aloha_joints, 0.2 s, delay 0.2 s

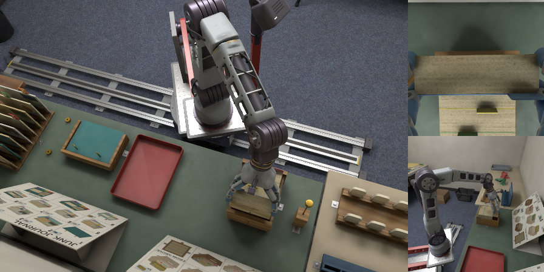R joints -15 2 105 -20 56 141, 820 63 179, 38 -19 -91, -46 -89 -1, 119, tips 19 -67 148, 18 68 148, -18 68 148, -18 -67 148. Torso joints 153. Base. Camera 1104 -29 1197, -46 -2 -89, 13 99 -9
[-0.265, 0.028, 1.831, -0.349, 0.976, 2.467, 0.94, 0.019, -0.067, 0.148, 0.018, 0.068, 0.148, -0.018, 0.068, 0.148, -0.018, -0.067, 0.148, 0.153, 0.000, 0.000, 0.000]

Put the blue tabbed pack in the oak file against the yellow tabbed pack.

[-0.269, 0.035, 1.885, -0.366, 0.919, 2.498, 0.82, 0.019, -0.054, 0.151, 0.018, 0.048, 0.152, -0.018, 0.047, 0.152, -0.018, -0.048, 0.152, 0.153, 0.000, 0.000, 0.000]
